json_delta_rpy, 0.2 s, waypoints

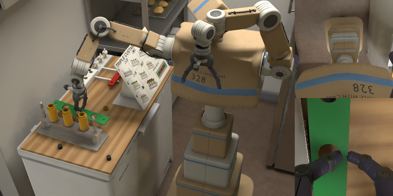R 227 -646 89, -13 -14 -98, -99 12 11, 3, tips 0 -9 146, 0 11 146. L 283 -10 435, 0 0 -100, 0 -100 0, 126, tips 0 75 146, 0 -74 147. Base. Camera 1533 293 1390, -72 -31 -63, -36 93 -5

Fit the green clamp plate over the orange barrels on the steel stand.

{"right": {"position": {"x": -0.1, "y": 0.4, "z": 2.0}, "rotation": {"roll": 0.1, "pitch": -0.6, "yaw": 0.0}, "grip": 0.00, "thumb": {"thumb_x": 0.0, "thumb_y": 21.2, "thumb_z": -11.3}, "index": {"index_x": 0.0, "index_y": -28.9, "index_z": -16.8}}, "left": {"position": {"x": 0.7, "y": 0.0, "z": -0.2}}}
